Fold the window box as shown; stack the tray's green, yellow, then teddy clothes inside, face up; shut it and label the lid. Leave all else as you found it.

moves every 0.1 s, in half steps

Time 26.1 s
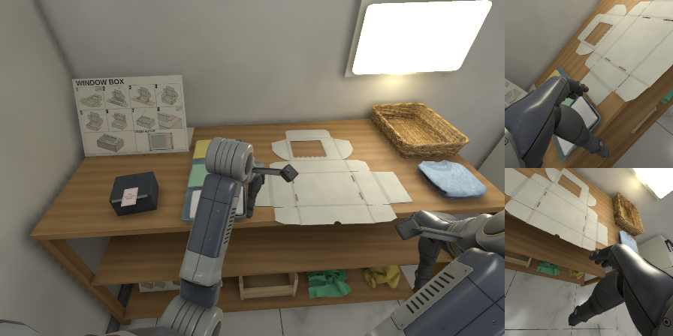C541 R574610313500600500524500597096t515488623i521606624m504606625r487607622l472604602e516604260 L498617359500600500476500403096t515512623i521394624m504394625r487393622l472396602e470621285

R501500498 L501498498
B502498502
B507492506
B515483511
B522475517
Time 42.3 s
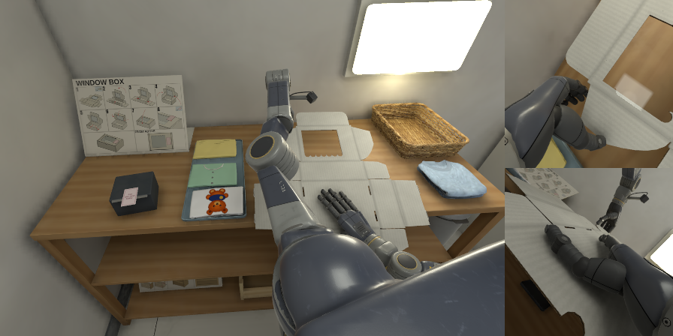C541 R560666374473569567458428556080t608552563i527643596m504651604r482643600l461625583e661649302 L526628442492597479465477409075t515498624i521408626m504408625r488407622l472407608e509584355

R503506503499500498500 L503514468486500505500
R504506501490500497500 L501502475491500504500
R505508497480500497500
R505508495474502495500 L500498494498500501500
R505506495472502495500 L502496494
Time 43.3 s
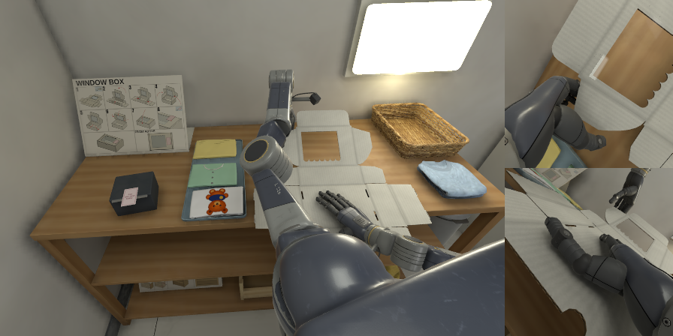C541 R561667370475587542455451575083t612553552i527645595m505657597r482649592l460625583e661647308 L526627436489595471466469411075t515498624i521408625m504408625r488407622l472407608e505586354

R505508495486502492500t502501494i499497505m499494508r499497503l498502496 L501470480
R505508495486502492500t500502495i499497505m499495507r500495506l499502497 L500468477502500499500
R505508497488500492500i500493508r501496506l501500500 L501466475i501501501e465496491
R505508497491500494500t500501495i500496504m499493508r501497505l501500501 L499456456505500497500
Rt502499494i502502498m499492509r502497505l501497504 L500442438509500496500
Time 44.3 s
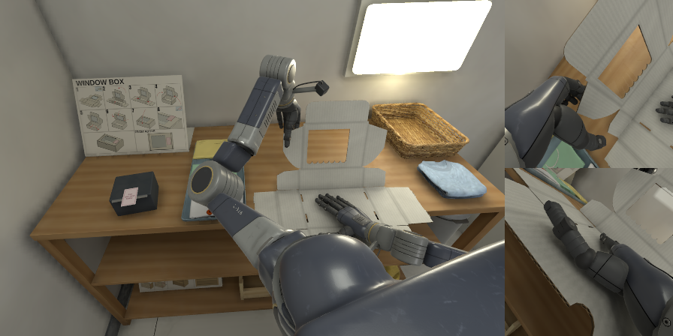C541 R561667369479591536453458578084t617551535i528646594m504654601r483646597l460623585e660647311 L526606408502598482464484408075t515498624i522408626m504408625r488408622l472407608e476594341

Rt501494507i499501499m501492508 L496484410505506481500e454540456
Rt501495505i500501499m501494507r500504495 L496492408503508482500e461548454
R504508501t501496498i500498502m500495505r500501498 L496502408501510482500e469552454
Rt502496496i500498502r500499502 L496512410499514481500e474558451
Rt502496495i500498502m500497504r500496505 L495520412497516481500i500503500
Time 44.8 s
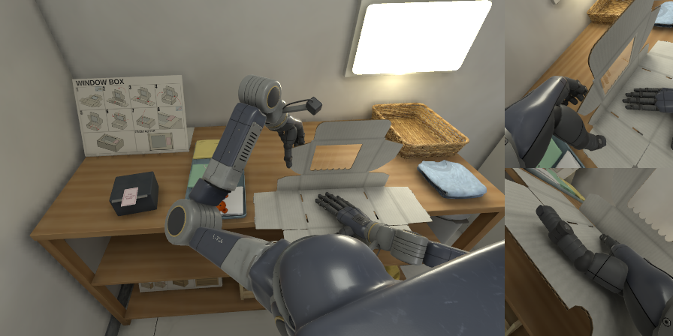C541 R561668369479591535454459578091t619544537i527645594m505655600r482649592l460624585e660647311 L526605383518597485455495411076t515498624i521407625m504408625r488408622l472407608e465608328

Rt502496495i499497504m499494506r500496505 L494528415498516479500
Rt502497494i499494507l499503496 L493536419496518478500e495572436
L492546423493522481500e487558426
Rt501494506i500498502m500498503r500497503l500501498 L495554428492524485500e494552430
Ri500498502m500498503r500496504l500499501 L495562434491522489500e498548431
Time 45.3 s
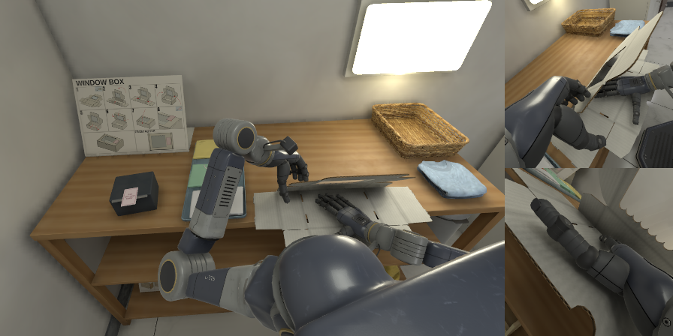C541 R561667369479591536453458578095t622539532i527644596m504654600r482646596l459626581e660647311 L524616361532592477439501421075t515498624i521408625m504408625r488408622l472407608e463626310

Rt500496506i500497503m500496505r500496505l501498503 L497562443491520494500e499538435
Rt500499502i500496505m500494507r500495506l500498503 L499540466495512496500e500522461
Ri500495506m499493508r500494506 Lm500501500
Ri500495506m499492508r500494506l500500499 Li501501500
Rm499494506l500501498 L499496502i501500500
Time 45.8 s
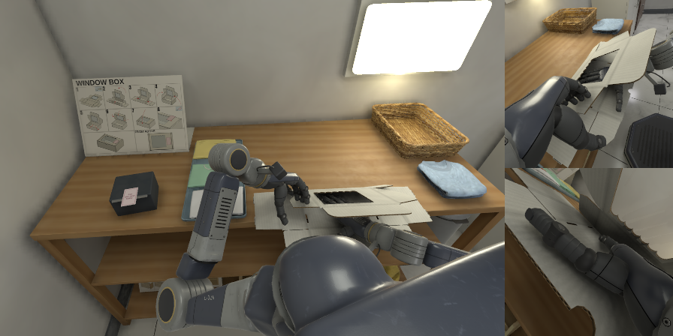C541 R561667369479591536453458578096t622535538i527643597m504653602r482644598l460623585e660647311 L524624354533590470432500427075t515498624i521410625m504407625r488408622l472407608e463631301

Ri499497503m499496504l500500499 L483476518501500502500
Ri500499501m499495505r501497504l500499501 L465456538505500505500m500502501
Ri500500499m500496505r501498503 L452452545506500508500
Rm500496505r501498503 L445458543508500510500i499500500m500500501e469438516
Rm500495505r501497503 L440462540509500511500m500499500e464432503
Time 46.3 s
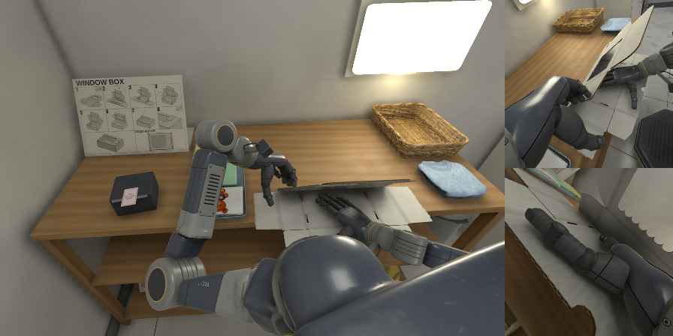C541 R561667369479591536453458578096t622535538i527644595m504654601r483645597l460623585e660647311 L514615363528592474432500427074t515498624i522409625m504409626r488408622l472407608e458620307

R504504501i500498502m500497503r500500499 L442466538511500511500e476444506
R504486501496502499500i500498503m499498502r499503495 L475476537515506512500e491462518
R508464500498502499500i499497505m499497503r499502497 L511484534517510515500
R526436497495500496500r499500500 L529488531515512514500i500499500
R542416491488500492500i500500499m500501500r500498503 L532486527515512514500
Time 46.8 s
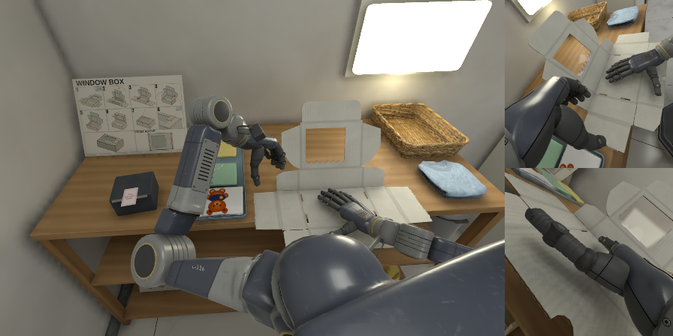C541 R563660369480592535454460579096t622535538i526642600m504651604r482647594l460623585e660646313 L509609373515598485428500431075t515498624i521409625m504408626r488408622l472407608e455609312

R549410486482500489500i501503496m501502498e512462555 L532488527517512515500
R549412486482500489500e510456563 L529488529517512513500
R549414486482500489500m500503496e507452566 L529488531517514513500
R545420485484500491500i500504495m500504495e502450561 L528488528515512512500
R528448489489500495500m500504495 L519492515508506508500
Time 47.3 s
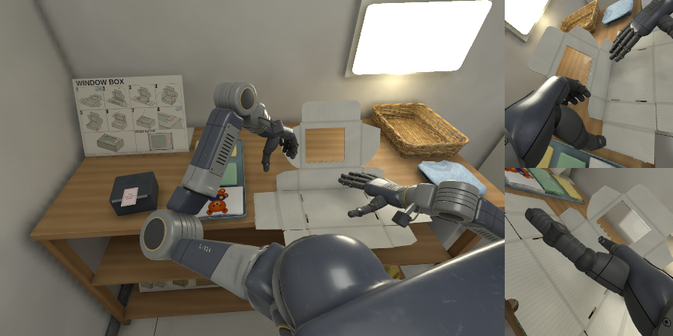C541 R577637366489597520451477584096t622535538i527643598m504653602r482645597l460623585e663634329 L516606382501600498420500440075t515498624i521408625m504408626r488408622l472407608e458603321

Ri500504495m500504495 L506498502503502503500
R501498498
Ri500501499m500502497
B499500500
Rm500498502 B490500500
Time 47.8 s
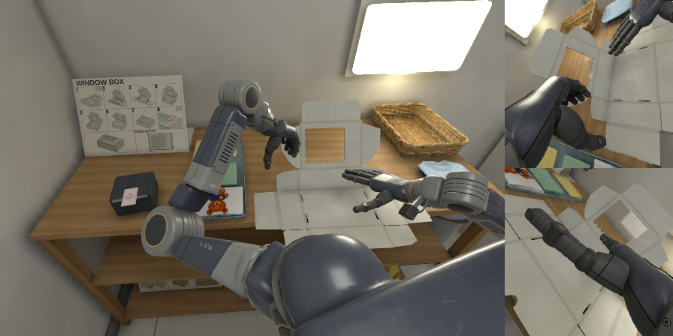C541 R578635365490598518451479584096t622535538i527646594m504656599r482645597l460623585e662632331 L516606383500600500419500441075t515498624i521408625m504408626r488408622l472407608e458602321

Rm500497503 B477500499
B468501498
L501492488 B469501498
B481500499
hold
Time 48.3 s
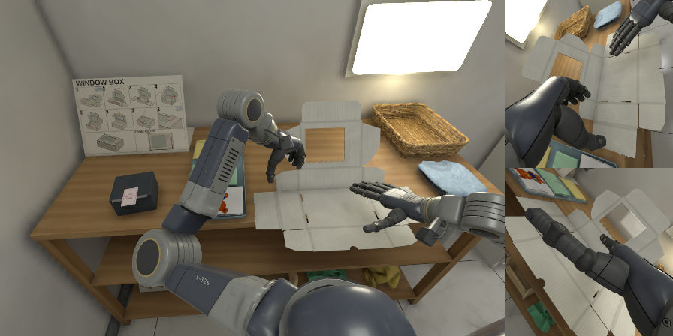C541 R579634350490598519451479584096t622535538i527646594m504653602r482645597l460623585e663633317 L518605368500600501419500441075t515498624i521408625m504408626r488408622l472407608e459602309

hold
hold
hold
hold
hold
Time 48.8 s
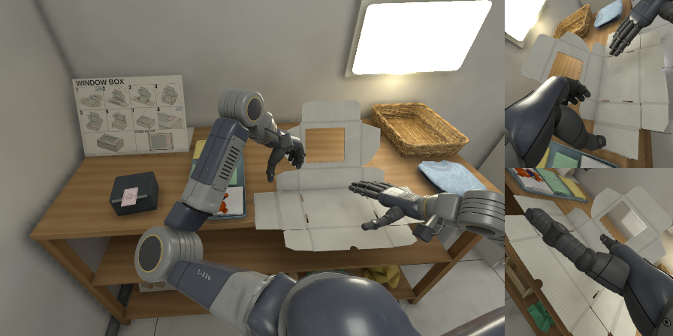C541 R579635352490598518451479585096t622535538i527646594m504653602r482645597l460623585e663633318 L518606370500600500419500441075t515498624i521408625m504408626r488408622l472407608e459602309

hold
hold
hold
R504496509493478488500t500496506i499496505m500492508r502492508l502497504 L529512506500510500500
R506494522486458474500t489478536i495469526m500460522r506463524l511483516 L556524515500518500500
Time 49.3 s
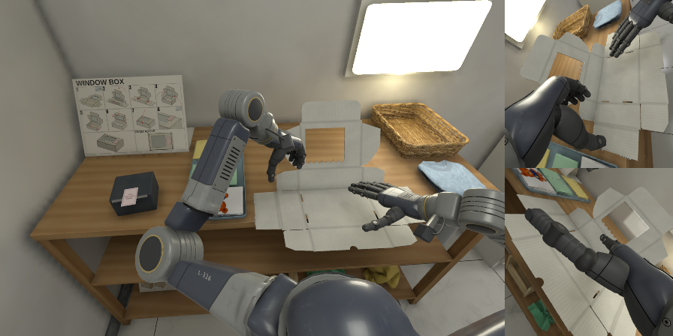C541 R579635353492599515445483582096t622534540i527645595m504651604r482643599l460622586e664630319 L520607371500600500417500444075t515498624i521408625m504408626r488408622l472407608e461603311

R511492530484450469500t467464561i495464528m500457522l511485514 L568532523500522500500
R509492527483448471500t436462567m500472512 L568532523502522501500
R508490525483448472500t408474549i498485508m500487503r500491503l502498502 L568530518502522501500e536504537
R506492522485450471500r500497501l501499501 L566528518500520500500e536502535
R503498513491450471500l501498502 L565530520500522500500e542504536
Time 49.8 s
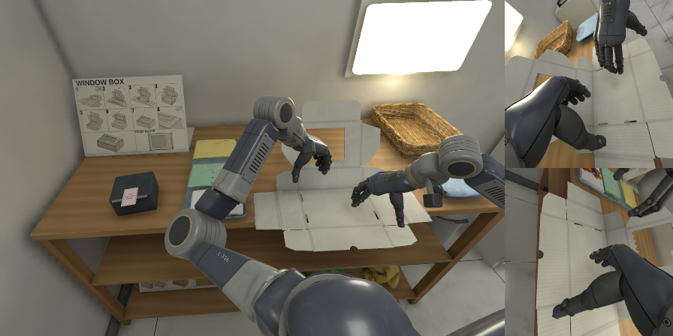C541 R582633360517598502413514547096t531488623i521606624m504607625r487607621l471608600e663614332 L538616377499600499408499462075t515498624i521408625m504408626r488408622l472407608e470604321

R500506500499450473500l501497502 L565532520501522498500e544506535
R494522469515452477500t493500500 L557536518502518499500
R485538442529454483500 L546542513502514501500
R482544429539454486500 L535550508500512500500
R483546427539454488500l501499501e504510493 L525556507501508498500
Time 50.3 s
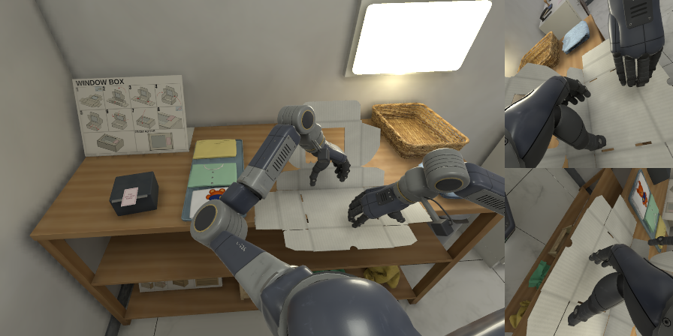C541 R580640352531590530405530510096t515488623i521605625m504606625r488607621l472605602e661611334 L552627382500600500403500477075t515498624i521408625m504408626r488408622l472407608e480608327

R484548429539454488500 L514566504
R483548431539456486500l501500500 L504572499502502501500
R484548429537454485500l500501500 L501564498e500530485
R487548434535456487500 L499556498
R490552452529466491500 L499548498
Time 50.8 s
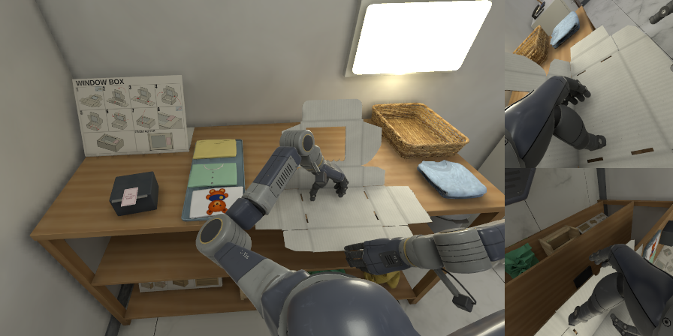C541 R576652335520568571412544483096t515488623i521605625m504606626r488607621l472604602e657613336 L554645383500600500402500479075t515498624i521408625m504408626r488408622l472407608e482617324

R495558474522478496500 L501542498
R498562491515488500500 L500536500
R501560504510494503500 L501530498
R502538523 L499528498
R500512546 L496528499498500501500
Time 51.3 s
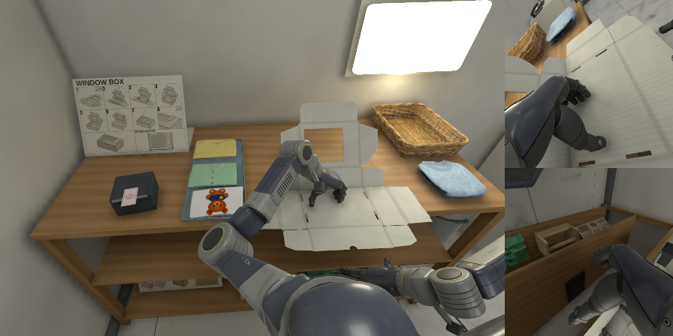C541 R575666334512558581414547479096t515488623i521605625m504606626r488607621l472605602e659616333 L555650383500600501402501479076t515499624i521408625m504410625r488408622l472407608e482620323

R497500555e517466507 L496528499
R497494549
R498476524 Lm500497501
R499456502499500504500 Lt500498500
R499446496496500507500
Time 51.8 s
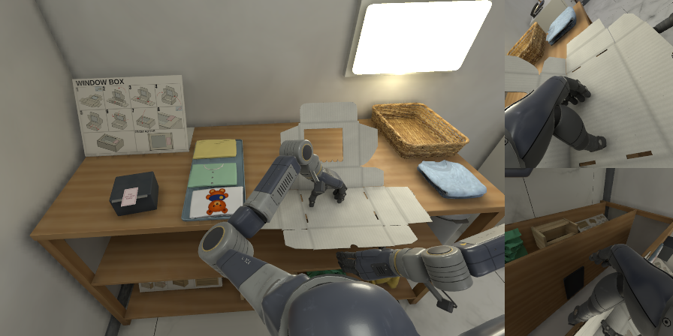C541 R574662343511558580414546479096t516489623i521605625m504606626r488607621l472605602e662609335 L555650383501600501402501479076t515499624i521408625m504410625r488408622l472407608e482620323

R498442501493502511500 Lt500497500m499496501
R496444514492504514500t497497499 Lt500497501m499496502
R496446524491504518500t495496499 Li500501500
R497450532489504518500 Lt500497501m499496502
R498454539489506518500t492495498 Lm499495502
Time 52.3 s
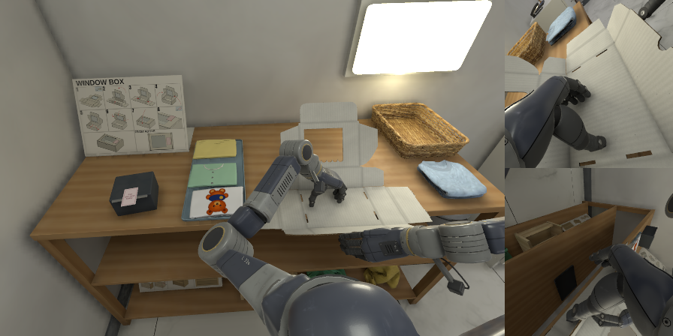C541 R573648346504566575407531478096t520491624i521605625m504606626r488607621l473605602e670603331 L555650383500600501402501479075t515499624i521408625m504410625r488408622l472407608e482620323

R498460545489506518500t492494498 Lt500496501
R497466549487504517500t491494498
R498474553487504519500t490495498l499499501e523480483
R499482558488504520500t489495498e521488483
R500494562488504520500t490497498e515504483 Lm500495501
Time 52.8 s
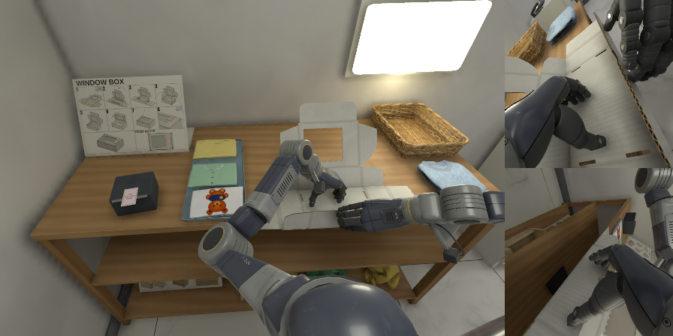C541 R572640358495575566403511480096t516486622i521605625m504606626r488607621l472604602e677598327 L554650383500600501402501479074t515498625i521409625m503409625r488408622l472407608e482620323

R498504560488504520500e512506487
R500506539492504512500t492499499 Lm500494502
R501498513t492500499l500501500
R500464484504496493500t495501500
R505432468506496485500t497502500 Lm500494502
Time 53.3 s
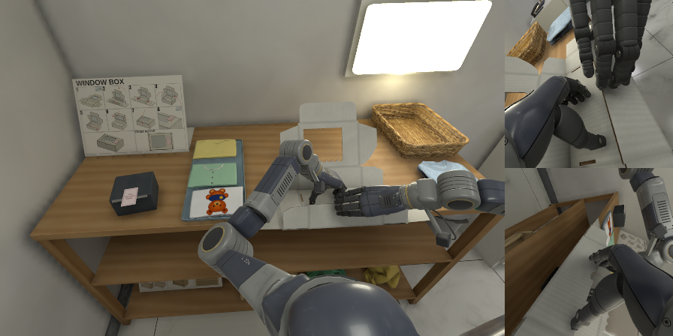C541 R572636364490577563402502482096t510484621i521605625m504606626r488607621l472603603e678597325 L554650383500600501402501479074t515498625i521409625m504409625r488408622l472407608e482620323

R531434479490512491500t500503501
R560450500470530502500t505502502 Lt499498499
R579460515459540507500t506501502
R582462520456542511500t505501501e537476456 Lm500494501
R582464520456542511500
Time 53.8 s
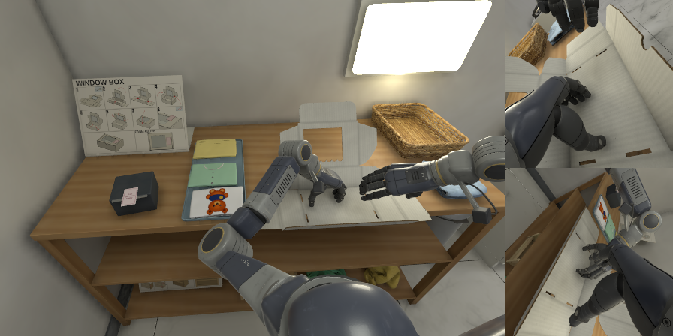C541 R588622363503591542400499507096t514488623i521605625m504606625r488607621l472603603e685587318 L554650383501600502402502479075t515498624i521409625m504408625r488408622l472407608e482621322

R582464520454542510500 Lt499498501
R577468521454542510500
R570476523455542513500e515488475 Le504508495
R555494527458542516500
R539510531460544518500
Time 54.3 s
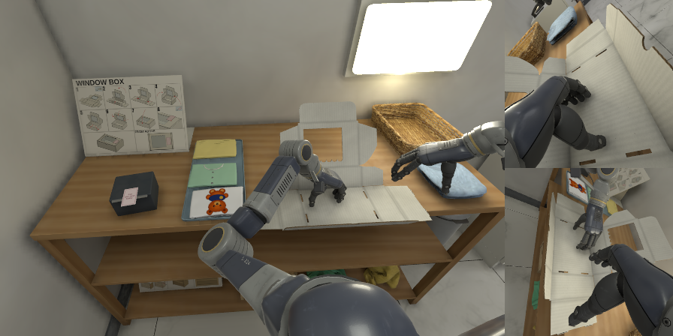C541 R608616368499600500411499546096t515488623i521605625m504606625r488607621l472603603e690585311 L554650383501600501402501479075t515498624i521409625m504408625r488408622l472407608e482621322

R530520533459544520500
R530520535459542522500 Lt498498500
R530520533461542522500e501512498
R529518529464540519500e501508498 Lm501493501
R518512517478524511500 Lt498498501
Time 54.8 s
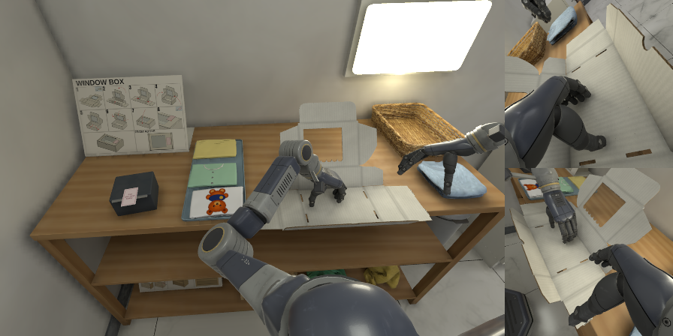C541 R615620375473591469436507576096t515488623i521605625m504606625r488607621l472603603e690589310 L554650383501600501402501479075t515498624i521409625m504409625r488408622l472407608e482621322

R504504507493508504500
Lm500493501
R498500499
R500504506500502500500
R508526538491516510500 Lm500492501
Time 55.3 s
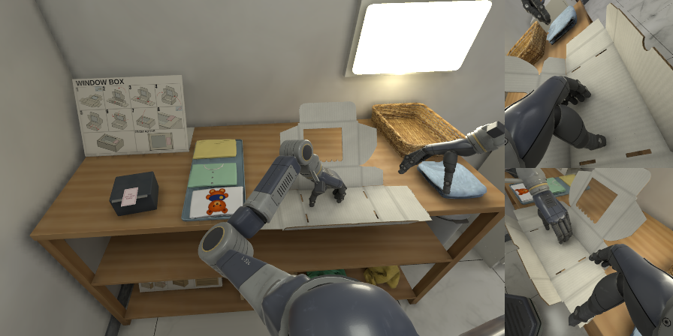C541 R616622377468589467440508580096t515488623i521605625m504606625r488607621l472603603e690590310 L554650383500600501402500478074t515498625i521409625m504408625r488408622l472407608e482620323

R514550572481532518500
R513558589478534519500e471538538
R508554591483528516500e466528542 Lt498499499
R497548588491516510500e455522552
R485546577e450514555
